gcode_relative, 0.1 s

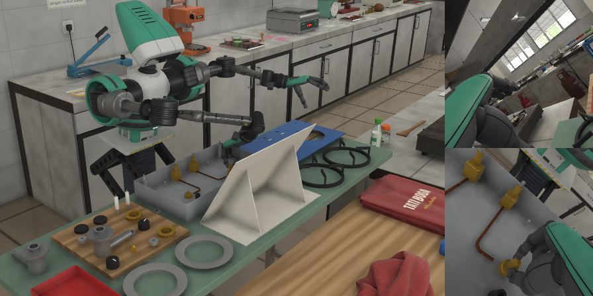R 483 27 51, 0 0 -100, -100 -3 0, 3, tips 16 35 124, 16 61 125, 6 45 62, -10 43 56, -22 42 51. L 556 495 222, 64 30 -71, -64 -30 -71, 96, tips 15 12 123, 21 -106 124, 4 -106 125, -13 -107 122, -28 -104 102. Base. Camera 1584 -1305 872, -60 70 -40, 76 65 0

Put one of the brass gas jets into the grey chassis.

T1 G91 G1 X-0.7 Y0.1 Z-0.8 A0.0 B0.0 C0.0 S0.0
